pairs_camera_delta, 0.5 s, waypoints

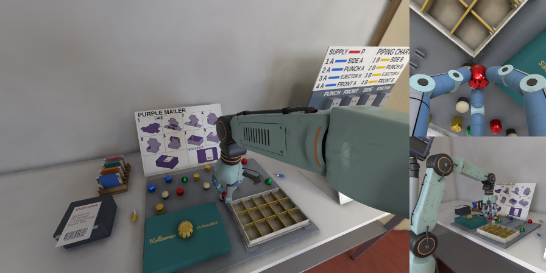R 74 195 504, -1 86 51, -88 24 -41, 21, tips 0 -18 146, 17 10 146, -16 9 146. Base. Camera 1367, 0 -86 -51

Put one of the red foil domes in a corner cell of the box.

position x=+46 y=+30 z=-4 rotation rx=-0.2 ry=-2.7 rz=-2.3 grip=-15 thumb thumb_x=+0 thumb_y=+5 thumb_z=-2 index index_x=-6 index_y=-3 index_z=-3 middle middle_x=+6 middle_y=-3 middle_z=-3 | base forward=+0 left=+0 turn_left=+0.0
